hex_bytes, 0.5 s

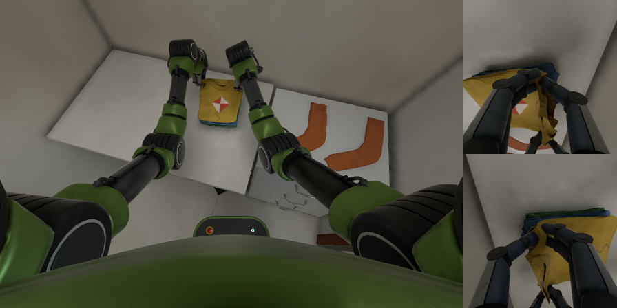R 39 680 629, 0 100 4, -17 4 -99, 1, tips 0 -9 143, 12 10 145, -12 10 145. L -131 681 656, 2 100 7, 32 -7 95, 0, tips 0 6 145, 12 -7 147, -12 -8 145. Base. Camera 1572, 0 92 40, 100 0 0

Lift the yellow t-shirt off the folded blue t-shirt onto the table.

80679A97B74D80082FFFF80080080080080080080080080082585D9658B97F87C7FFF800800800800800800800800800800800800
